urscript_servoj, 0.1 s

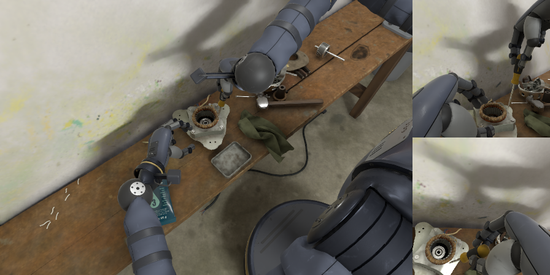R joints 99 -1 -101 101 63 -104 136, 485 61 224, 14 4 -99, 81 -57 9, 13, tips 17 32 124, 23 59 125, 6 62 125, -10 43 57, -22 41 51. L joints 5 54 -16 104 121 -42 -33, 477 197 152, -1 -77 -64, -81 38 -45, 34, tips 15 -22 125, 24 -71 125, 7 -71 125, -10 -40 66, -21 -39 60. Torso joints 625. Base. Camera 137 405 783, 41 -33 -85, -66 -75 -3
servoj([1.7251, -0.0132, -1.7657, 1.7557, 1.1037, -1.8151, 2.3802]) # right
rq_move(220) # right
set_thumb([0.017, 0.032, 0.124]) # right
set_index([0.023, 0.059, 0.125]) # right
set_middle([0.006, 0.062, 0.125]) # right
set_ring([-0.010, 0.043, 0.057]) # right
set_little([-0.022, 0.041, 0.051]) # right
servoj([0.0917, 0.9432, -0.2800, 1.8153, 2.1179, -0.7341, -0.5734]) # left
rq_move(165) # left
set_thumb([0.015, -0.022, 0.125]) # left
set_index([0.024, -0.071, 0.125]) # left
set_middle([0.007, -0.071, 0.125]) # left
set_ring([-0.010, -0.040, 0.066]) # left
set_little([-0.021, -0.039, 0.060]) # left
set_torso([0.625])
set_base([0.000, 0.000, 0.0000])

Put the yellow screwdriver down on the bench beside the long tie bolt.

servoj([1.7529, 0.0345, -1.7944, 1.8555, 1.0269, -1.7336, 2.3136]) # right
rq_move(255) # right
set_thumb([0.015, 0.040, 0.122]) # right
set_index([0.023, 0.057, 0.124]) # right
set_middle([0.007, 0.057, 0.124]) # right
set_ring([-0.011, 0.042, 0.056]) # right
set_little([-0.021, 0.041, 0.051]) # right
servoj([0.0693, 0.9737, -0.2418, 1.8381, 2.0839, -0.7592, -0.6779]) # left
set_thumb([0.015, -0.022, 0.124]) # left
set_middle([0.006, -0.071, 0.125]) # left
set_base([0.000, 0.000, 0.0003])
